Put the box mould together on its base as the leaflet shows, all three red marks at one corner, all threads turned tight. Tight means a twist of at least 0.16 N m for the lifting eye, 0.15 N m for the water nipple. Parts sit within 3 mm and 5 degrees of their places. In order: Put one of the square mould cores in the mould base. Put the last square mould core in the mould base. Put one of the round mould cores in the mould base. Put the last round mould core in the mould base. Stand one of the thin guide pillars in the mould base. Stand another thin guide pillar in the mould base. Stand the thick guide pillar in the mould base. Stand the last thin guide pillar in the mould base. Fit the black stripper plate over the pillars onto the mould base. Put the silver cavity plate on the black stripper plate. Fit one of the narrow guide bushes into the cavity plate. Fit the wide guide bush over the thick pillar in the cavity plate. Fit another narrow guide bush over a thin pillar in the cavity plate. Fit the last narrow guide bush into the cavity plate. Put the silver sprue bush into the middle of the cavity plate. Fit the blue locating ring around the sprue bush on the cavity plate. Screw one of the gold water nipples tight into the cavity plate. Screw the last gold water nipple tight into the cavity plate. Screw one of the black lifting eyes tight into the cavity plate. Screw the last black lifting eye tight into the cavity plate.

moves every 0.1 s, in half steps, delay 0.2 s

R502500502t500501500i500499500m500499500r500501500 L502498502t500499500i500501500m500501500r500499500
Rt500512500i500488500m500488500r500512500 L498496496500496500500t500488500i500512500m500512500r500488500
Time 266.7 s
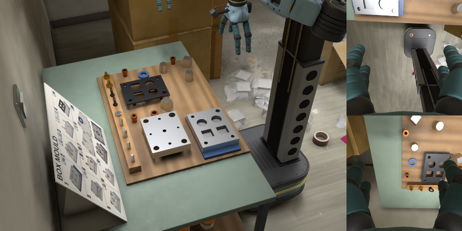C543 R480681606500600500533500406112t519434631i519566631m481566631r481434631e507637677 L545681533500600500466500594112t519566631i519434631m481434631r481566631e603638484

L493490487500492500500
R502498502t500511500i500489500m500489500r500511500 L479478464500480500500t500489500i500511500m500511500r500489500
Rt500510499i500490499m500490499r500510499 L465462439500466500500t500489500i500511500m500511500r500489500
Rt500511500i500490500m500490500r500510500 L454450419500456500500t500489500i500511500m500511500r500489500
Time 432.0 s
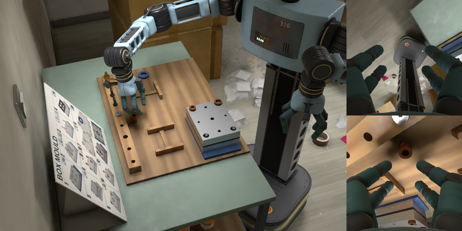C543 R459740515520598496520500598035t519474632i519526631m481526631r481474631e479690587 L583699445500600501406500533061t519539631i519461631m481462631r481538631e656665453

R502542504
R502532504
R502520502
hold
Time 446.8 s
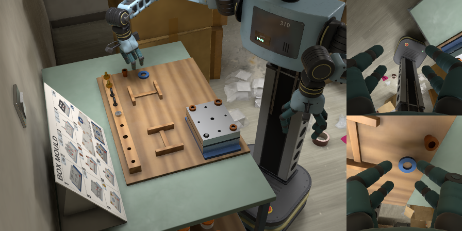C543 R448736584517598510446501584035t519475631i519526631m481525631r481474631e490678635 L583699445500600501406500533061t519539631i519461631m481462631r481538631e656665453

R485508519
hold
hold
hold
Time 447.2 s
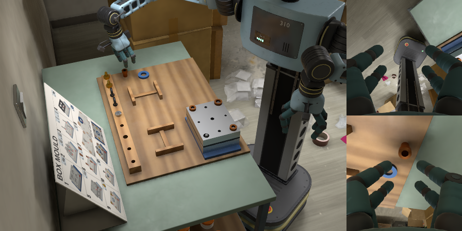C543 R442739590518598511445501584035t519475631i519526631m481525631r481474631e490679635 L583699445500600501406500533061t519539631i519461631m481462631r481538631e656665453

hold
hold
R502498500
R504498498
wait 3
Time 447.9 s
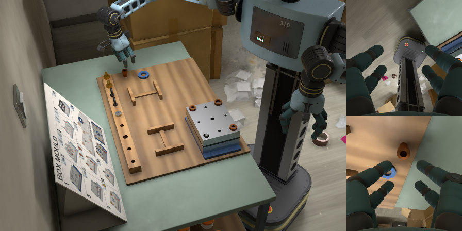C543 R442739590518598511445500584035t519475631i519526631m481525631r481474631e490679635 L583699445500600501406500533061t519539631i519461631m481462631r481538631e656665453

hold
R504512502
R506526504
R506540504
R506546502
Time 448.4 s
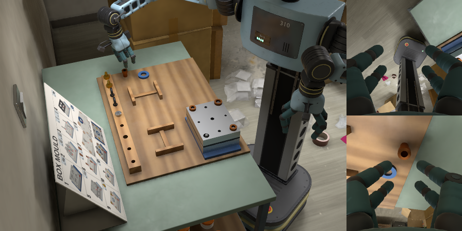C543 R443740590518598511445500584035t519475631i519526631m481525631r481474631e490679635 L583699445500600501406500533061t519539631i519461631m481462631r481538631e656665453

R504542502
R504532500
R502520502
hold
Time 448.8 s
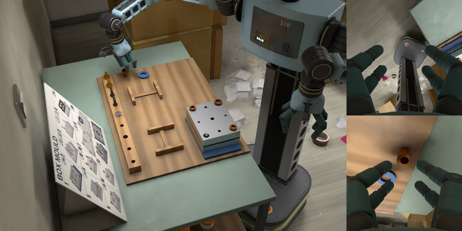C543 R443747590518598511445500584035t519475631i519526631m481525631r481474631e490680634 L583699445500600501406500533061t519539631i519461631m481462631r481538631e656665453

hold
Rt500505500i500494500m500495500r500506500
Ri500490500m500490500r500510500
Rt500505500i500495500m500494500r500505500
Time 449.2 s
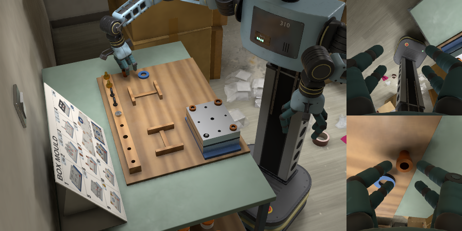C543 R443749590518598511445500584035t519475631i519526631m481525631r481474631e489680634 L583699445500600501406500533061t519539631i519461631m481462631r481538631e656665453

Rt500505500i500495500m500496500r500505500
Rt500505500i500496500m500497500r500503500
Rt500502499i500495499m500496499r500505499
Rt500505498i500489496m500491497r500509497
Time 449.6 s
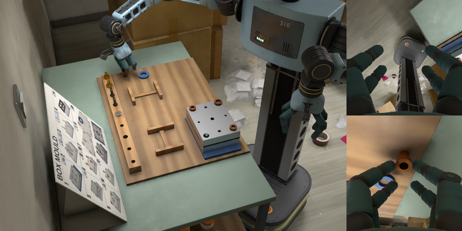C543 R443749590518598511445500584022t519481631i519520631m481518631r481482631e490680634 L583699445500600501406500533061t519539631i519461631m481462631r481538631e656665453

R502498500t500508497i500484494m500487495r500513495
Rt500509497r500511495
Rt500510497i500484495m500491497r500509497
hold
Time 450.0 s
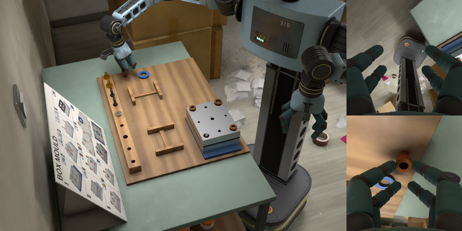C543 R443749590518598511445500584020t519481631i519517631m481509628r481491628e489680634 L583699445500600501406500533061t519539631i519461631m481462631r481538631e656665453

Rm500496499
Rt500508497i500487495m500498499r500502499
Rt500505499i500491497m500502501r500498501
Rt500504499i500493497m500504501r500496501
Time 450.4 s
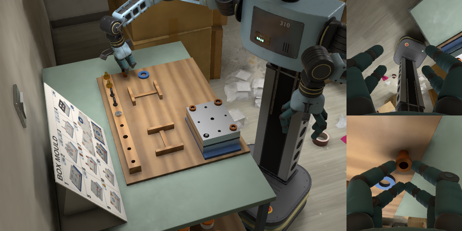C543 R443749590518598511445500584019t519482631i519517631m481507628r481494628e489680634 L583699445500600501406500533061t519539631i519461631m481462631r481538631e656665453

hold
hold
R504484500
R508470493
